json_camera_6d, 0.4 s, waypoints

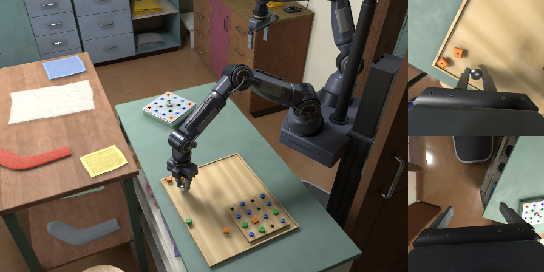R 258 -450 1876, 1 77 64, -67 47 -57, 110. L -80 191 1519, 1 77 64, 84 34 -42, 29. Base. Camera 1157, -1 -77 -64
{"right": {"position": [0.258, -0.450, 1.876], "rotation": [0.739, 0.424, -0.524, -0.674, 0.474, -0.566], "gripper": 0.110}, "left": {"position": [-0.080, 0.191, 1.519], "rotation": [0.543, -0.538, 0.644, 0.840, 0.340, -0.424], "gripper": 0.029}, "base": [0.000, 0.000, 0.000]}

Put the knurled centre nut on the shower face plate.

{"right": {"position": [0.259, -0.450, 1.877], "rotation": [0.739, 0.425, -0.523, -0.674, 0.473, -0.567], "gripper": 0.110}, "left": {"position": [-0.091, 0.114, 1.538], "rotation": [0.335, -0.603, 0.724, 0.942, 0.209, -0.262], "gripper": 0.000}, "base": [0.000, 0.000, 0.000]}
